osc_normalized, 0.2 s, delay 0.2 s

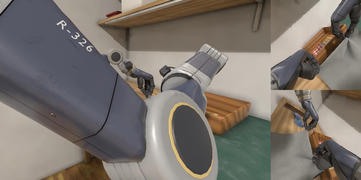R 640 -59 865, 11 17 -98, 54 81 21, 0, tips 17 42 121, 21 57 124, 4 57 124, -13 55 122, -28 56 109. L 640 117 866, 20 -6 -98, -93 29 -21, 0, tips 16 -41 122, 21 -54 124, 4 -54 124, -13 -51 122, -27 -53 109. Base. Camera 198 -392 1070, 56 78 -27, 81 -58 1

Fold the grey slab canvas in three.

[0.044, 0.008, 0.021, -0.008, 0.003, 0.149, 0.99, 0.000, 0.000, 0.000, 0.000, 0.000, 0.000, 0.000, 0.000, 0.000, 0.000, 0.000, 0.000, 0.000, 0.000, 0.000, 0.044, 0.003, 0.023, 0.000, 0.000, 0.000, 1.00, 0.000, 0.000, 0.000, 0.000, 0.000, 0.000, 0.000, 0.000, 0.000, 0.000, 0.000, 0.000, 0.000, 0.000, 0.000, 0.000, 0.000, 0.000]
